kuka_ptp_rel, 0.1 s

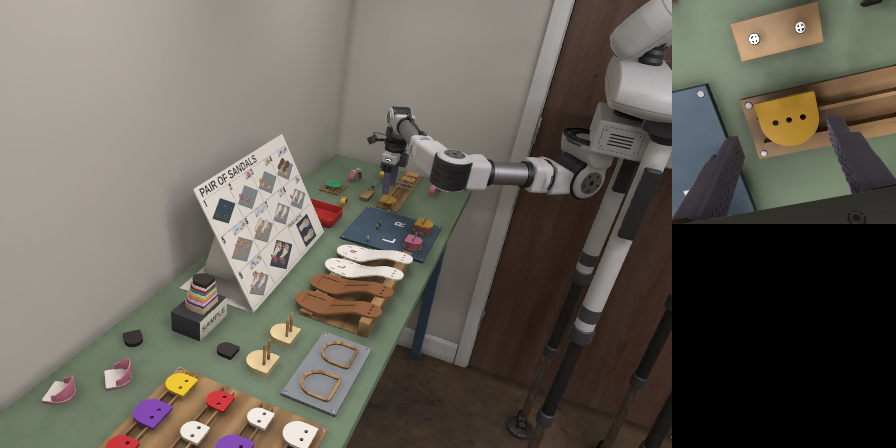R joints -40 91 88 98 -91 -93 -58, 754 -81 66, -1 1 -100, 0 -100 -1, 65. Torso joints 589. Base. Camera 373 1486 761, 29 -83 -47, -92 -38 11

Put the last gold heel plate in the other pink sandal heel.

PTP_REL {A1 0.04, A2 -0.31, A3 0.25, A4 0.00, A5 0.35, A6 0.20, A7 -0.03}
